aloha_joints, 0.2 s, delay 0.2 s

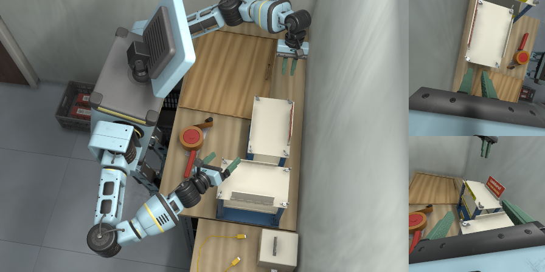R joints 108 86 -87 133 -45 25 -75, 405 -198 341, 43 87 -25, 81 -25 53, 110. L joints 128 26 -84 57 -66 101 -48, 573 174 419, 2 -34 -94, -100 -7 0, 20. Torso joints 483. Base. Camera 507 -849 1778, -12 45 -89, 98 22 -2
[2.227, 0.457, -1.461, 0.987, -1.144, 1.770, -0.834, 0.18, 1.883, 1.503, -1.510, 2.320, -0.789, 0.433, -1.317, 1.00, 0.483, 0.000, 0.000, 0.000]

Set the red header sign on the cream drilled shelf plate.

done
